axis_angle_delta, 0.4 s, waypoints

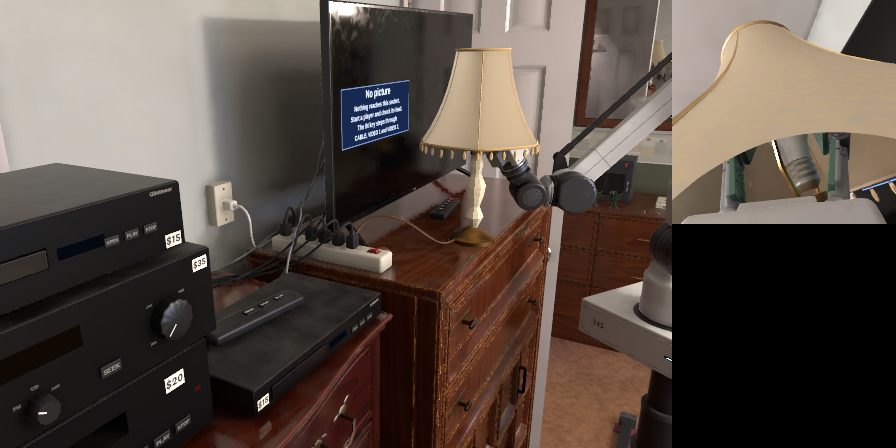R 516 -214 1561, 52 -12 84, 13 -97 -22, 56. Base. Camera 1360 800 1693, -41 -86 -30, -90 43 -2

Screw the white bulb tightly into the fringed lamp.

position: 0.0 0.0 0.0; rotation: 0.02 0.02 -1.00 24.3; gripper: 5.2
base: 0.0 0.0 0.0
